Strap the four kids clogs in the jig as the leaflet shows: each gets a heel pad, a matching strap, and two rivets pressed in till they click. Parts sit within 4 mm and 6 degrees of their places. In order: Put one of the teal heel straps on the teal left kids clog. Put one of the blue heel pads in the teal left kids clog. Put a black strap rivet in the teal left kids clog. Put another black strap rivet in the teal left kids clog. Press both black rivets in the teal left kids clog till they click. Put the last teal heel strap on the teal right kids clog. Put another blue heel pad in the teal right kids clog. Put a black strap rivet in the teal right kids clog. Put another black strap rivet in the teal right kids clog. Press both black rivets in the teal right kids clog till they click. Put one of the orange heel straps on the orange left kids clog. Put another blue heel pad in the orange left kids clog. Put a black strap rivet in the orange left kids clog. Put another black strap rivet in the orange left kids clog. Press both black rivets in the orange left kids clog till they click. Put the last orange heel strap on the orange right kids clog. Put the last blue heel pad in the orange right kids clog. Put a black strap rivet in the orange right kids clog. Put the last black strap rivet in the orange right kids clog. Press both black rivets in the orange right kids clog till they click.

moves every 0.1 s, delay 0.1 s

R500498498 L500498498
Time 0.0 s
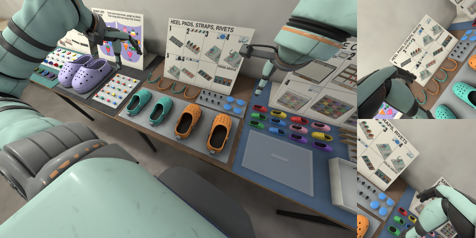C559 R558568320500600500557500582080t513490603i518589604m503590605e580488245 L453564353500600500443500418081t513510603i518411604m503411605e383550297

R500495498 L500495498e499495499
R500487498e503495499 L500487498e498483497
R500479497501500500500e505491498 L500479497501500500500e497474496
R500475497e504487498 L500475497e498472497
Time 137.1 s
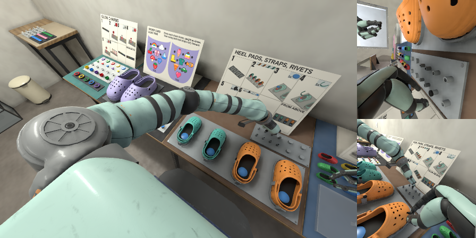C556 R619616261443582509513499599001t513530605i513550605m506537556e624530185 L605638324546579540435500576011t513477605i513444605m506463562e502577319

R485505484493511512500
R486508487493512512500
R488513491493512512500
R490519493493511512500
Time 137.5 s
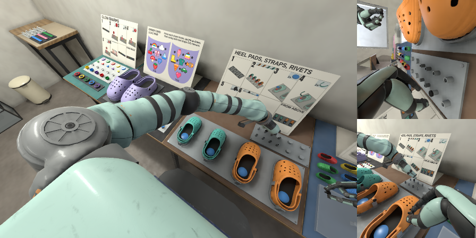C556 R613620255430571511530514595001t513530605i513550605m506537556e623532182 L605638324546579540435500576011t513477605i513444605m506463562e502578319

R493526496493510511500
R494530498494509509500
R496527499496506505500
R498520499
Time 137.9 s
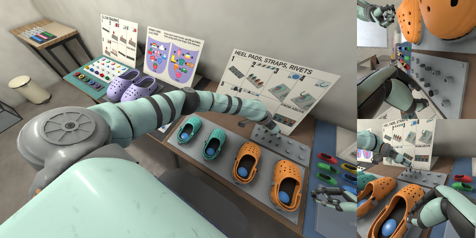C556 R610630253422561515539527588001t513530605i513550605m506537556e625538186 L605638324546579540435500576011t513477605i513444605m506463562e502578319

R498510499500501500500
hold
hold
hold
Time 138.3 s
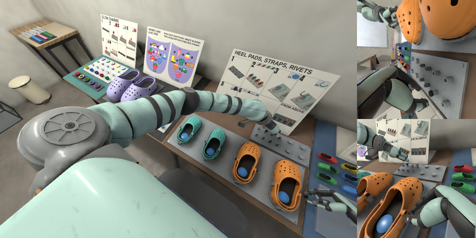C556 R610636253421559517540529587001t513530605i513550605m506537556e626543187 L605638324546579540435500576011t513477605i513444605m506463562e502578319

hold
hold
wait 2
L498504499
L498510500
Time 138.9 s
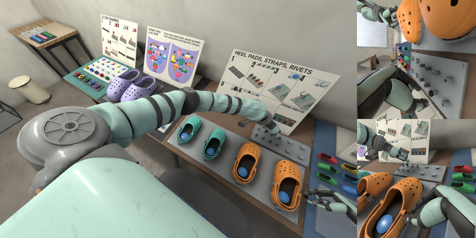C556 R610636253421560517540529587001t513530605i513550605m506537556e626543187 L605638324546579540435500576011t513477605i513444605m506463562e502578319

L499511501501499499500
L499508501
L498504500500500500500
hold
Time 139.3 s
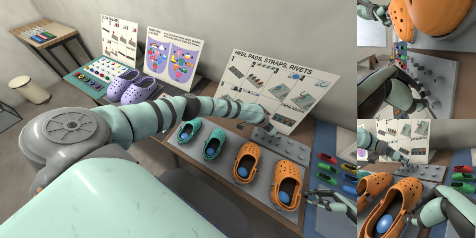C556 R610636253421560517540529587001t513530605i513550605m506537556e626543187 L605643325547579540435500576011t513477605i513444605m506463562e503582315

hold
hold
Lt500494500i500504500
hold
Lt500494500i500505500
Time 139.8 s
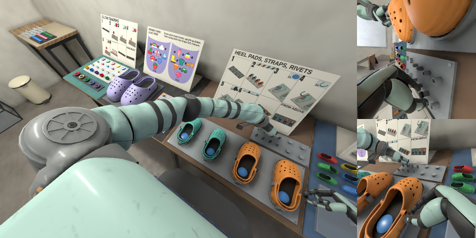C556 R610636253421560517540529587001t513530605i513550605m506537556e626543187 L605643325547579540435500576006t513474605i513446605m506463562e503582315

Lt500494500i500505500
Lt500499500i500505500
Li501505500
Lt500495498i500504499
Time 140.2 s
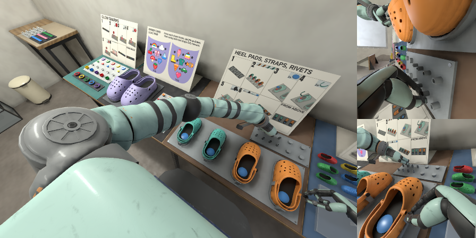C556 R610636253421560517540529587001t513530605i513550605m506537556e626543187 L605643325547579540435500576003t513472605i513450606m506463562e503582315

Lt501491497i501505498m500500498
L498494499499499500500m500500497
L497487499498498500500t501491498i501507498
L497481499496496501500m500500497
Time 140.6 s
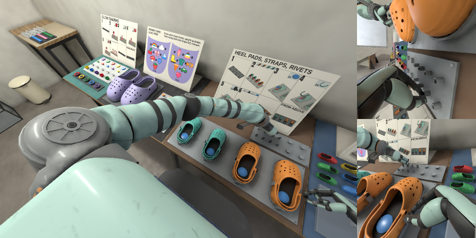C556 R610636253421560517540529587001t513530605i513550605m506537556e626543187 L605641324546580540434501575001t513470604i513450606m506463560e502580317

L496477500492493501500m500500497
L495475500489491502500
L495475499487490502500e497480514
L494477498486489502500t500493498m500500498e497480512
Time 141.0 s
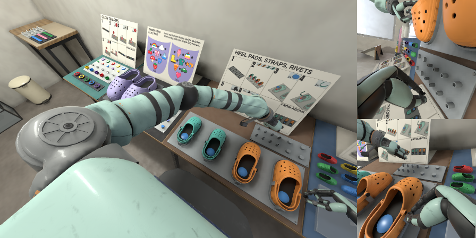C556 R610636253421560517540529587001t513530605i513550605m506537556e626543187 L604633324540585534426508566001t513470605i513450606m506463557e501575322

L494478496486489503500e497483510
L494480493487489503500
L493484491487489502500
L493486489486489502500
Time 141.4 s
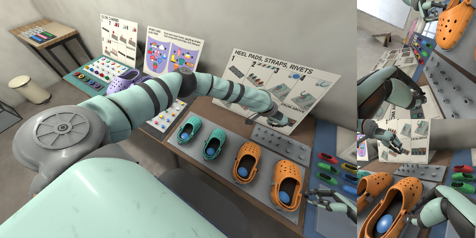C556 R610636253421560517540529587001t513530605i513550605m506537556e626543187 L601624321531593520414518547001t513470605i513450606m506463555e499563328

L493490485486489503500
L492492483486489503500
L492494480486489502500
L492496479487488502500
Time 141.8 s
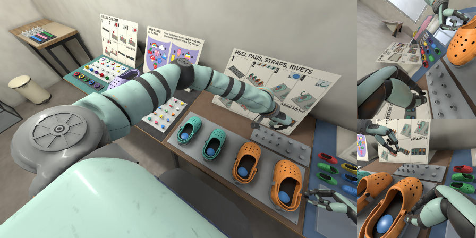C556 R610636253421560517540529587001t513530605i513550605m506537556e626543187 L598621314525597504407523527001t513470605i513450606m506463555e497559330

L492495480487488503500
L491496479486489503500
L491497479486489502500
L492496479486489502500
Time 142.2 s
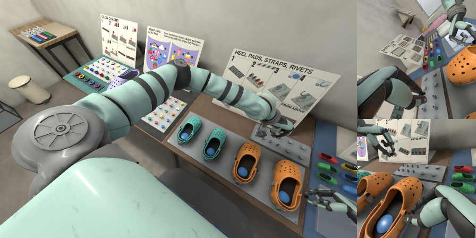C556 R610636253421560517540529587001t513530605i513550605m506537556e626543187 L595620305522597491403523508001t513470605i513450606m506463555e496561331

L492496480486489502500
L491496480486489502500
L491496480487489503500
L492497480487489503500
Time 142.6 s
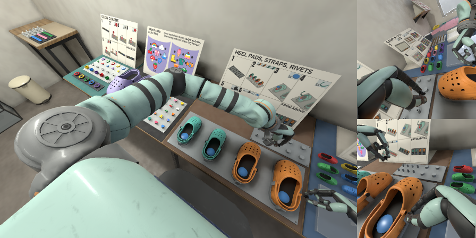C556 R610636253421560517540529587001t513530605i513550605m506537556e626543187 L592618295521594472403517484001t513470605i513450606m506463555e492569331

L492497479487489502500
L492497479486489502500
L492497480486489502500
L491497480487489502500
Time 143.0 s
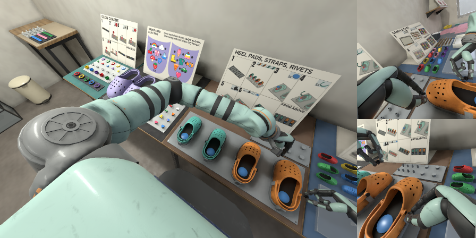C556 R610636253421560517540529587001t513530605i513550605m506537556e626543187 L589617285524587457407509464001t513470605i513450606m506463555e489577328

L491497480487489503500
L492498480487489503500e497515492
L492500481487489502500e497517490
L493503484487489502500e495520489
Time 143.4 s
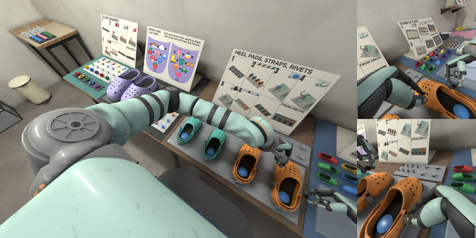C556 R610636253421560517540529587001t513530605i513550605m506537556e626543188 L586617277530578445415496448001t513470605i513450606m506463555e488585325

L494507486487489502500e495521487
L496511488487489502500
L497515491486489502500
L498522494487489502500
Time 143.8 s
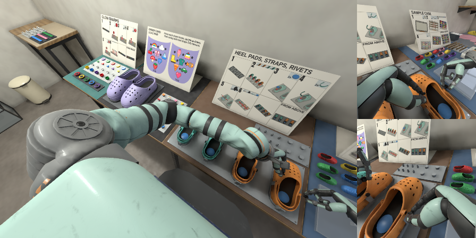C556 R610636253421560517540529587001t513530605i513550605m506537556e626543188 L585621272536568437424483438001t513470605i513450606m506463555e486593320

L498528496489490502500
L498527497492493502500
L499522498496496501500
L499514499
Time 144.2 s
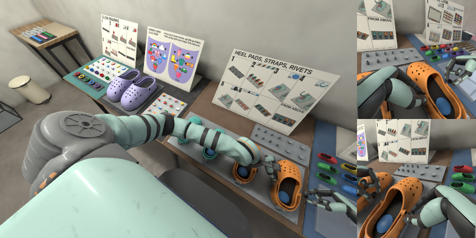C556 R610636253421560517540529587001t513530605i513550605m506537556e626543188 L585634270543559432433470432001t513470605i513450606m506463555e481603312

L499505500
hold
hold
R497500500 L498502499
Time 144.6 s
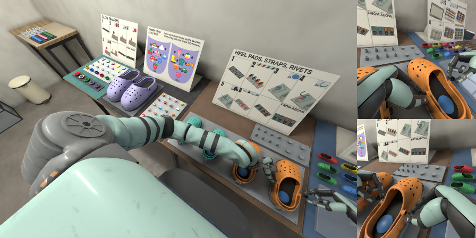C556 R610636253421560517540529587001t513530605i513550605m506537556e626543188 L585636270543559432433471432001t513470605i513450606m506463555e481604311

R495502500 L499505499500500499500e501500500
R495502500 L500503498
R496500501 L501501499
R496499502 L501499498
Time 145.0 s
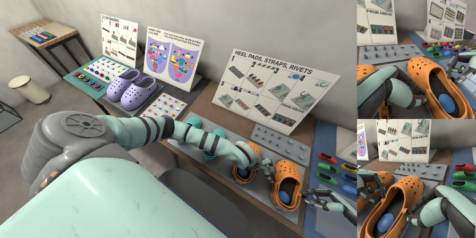C556 R609637254421560517540529587001t513530605i513550605m506537556e626544188 L586638269544559432433471432001t513470605i513450606m506463555e481604310

R496498501 L501498497
R496498501 L501498497
R496498501 L501498498
L500498498
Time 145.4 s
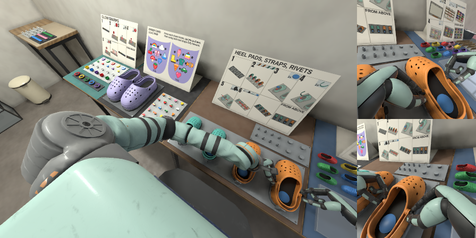C556 R607637254421560517541529587001t513530605i513550605m506537556e626544188 L587637268544559432433471432001t512470605i513450606m506463555e483604310

R497498500 L500499498
hold
hold
hold
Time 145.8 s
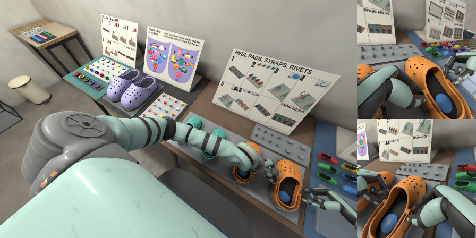C556 R607637254421560517540529587001t512530605i513550605m506537556e626544188 L587638268544559432433471432001t512470605i513450606m506463555e483604309

R498499500t502504499i501496499 Lt501496499i501506498
Rt500501500i500498500 Lt500499500i500502500
Rt500499500i500501500 Lt500501500i500499500
Rt500499500i500501500 L499498499t500501500i500499500
